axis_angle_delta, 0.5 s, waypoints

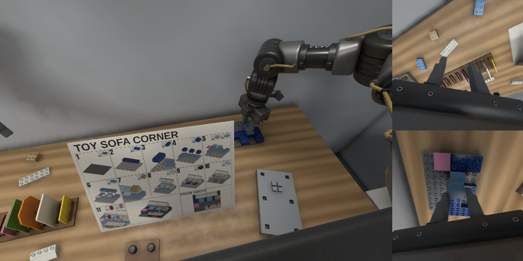R 542 -311 77, 0 0 -100, -96 -28 0, 31. L 548 439 244, 0 0 -100, -66 -75 0, 42. Base. Head -12 52. Camera 124 -16 645, 60 -13 -79, -21 -98 0

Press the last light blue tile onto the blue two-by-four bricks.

right position: 0.2 3.7 -2.3; rotation: 0.00 0.01 -1.00 17.6; gripper: 0.0
left position: 0.0 0.0 -0.1; rotation: -0.61 -0.75 0.26 0.1
base: 0.0 0.0 0.0
